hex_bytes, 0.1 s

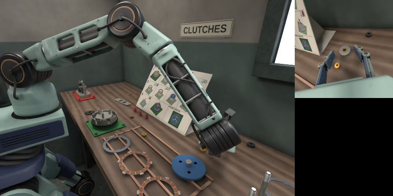R 260 366 514, 36 56 74, 90 1 -44, 76. Base. Camera 417, 0 35 94, 100 0 0

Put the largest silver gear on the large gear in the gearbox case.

80480581C8188017F073B800800800
